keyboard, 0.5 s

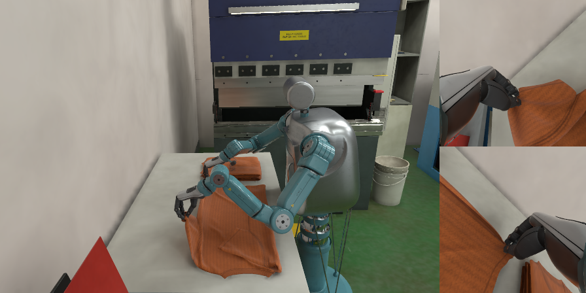R -79 751 1550, -20 98 1, -98 -20 4, 0, tips 15 35 124, 21 49 125, 4 47 125. L -155 664 1065, -20 98 1, 98 20 -5, 0, tips 14 -38 125, 22 -51 126, 3 -50 125. Base. Camera 811, -1 34 94, 100 3 0

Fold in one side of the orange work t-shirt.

R> d15 r4 s1 j5 L> d53 r19 s3 j5
